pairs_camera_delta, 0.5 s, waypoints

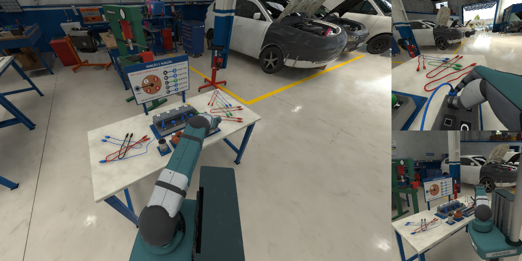R 137 -76 1143, -32 7 94, 90 -30 33, 1, tips 17 36 125, 16 58 125, 7 45 63. Base. Head -85 45. Camera 1628, 0 -71 -70

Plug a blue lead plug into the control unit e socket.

position x=+0 y=+6 z=+5 rotation rx=-0.5 ry=-0.2 rz=-0.3 grip=-1 thumb thumb_x=-1 thumb_y=+16 thumb_z=-5 index index_x=+3 index_y=-17 index_z=-6 middle middle_x=+0 middle_y=+0 middle_z=+0 | base forward=+0 left=+0 turn_left=+0.0 | head pan=-0.1 tilt=+0.0
